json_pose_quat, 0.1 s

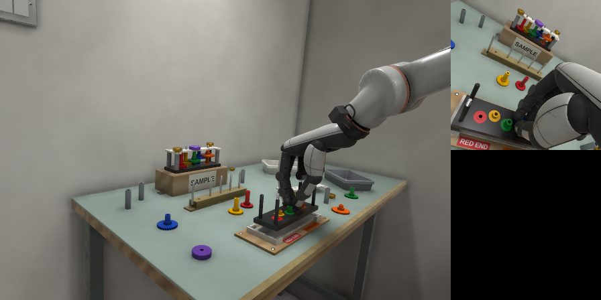R 474 257 863, 4 8 -100, 90 43 7, 0, tips 22 58 176, 33 76 177, 9 78 177, -14 61 80, -31 59 72. Base. Camera -83 515 1065, 97 -16 -17, -15 -99 7
{"arm": {"position": [0.474, 0.257, 0.863], "rotation": [0.006, -0.533, -0.845, -0.044], "gripper": 0.000, "thumb": [0.022, 0.058, 0.176], "index": [0.033, 0.076, 0.177], "middle": [0.009, 0.078, 0.177], "ring": [-0.014, 0.061, 0.080], "little": [-0.031, 0.059, 0.072]}, "base": [0.000, 0.000, 0.000]}

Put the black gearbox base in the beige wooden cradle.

{"arm": {"position": [0.476, 0.258, 0.853], "rotation": [0.004, -0.533, -0.844, -0.052], "gripper": 0.001, "thumb": [0.019, 0.068, 0.172], "index": [0.033, 0.074, 0.176], "middle": [0.009, 0.070, 0.174], "little": [-0.030, 0.059, 0.073]}}
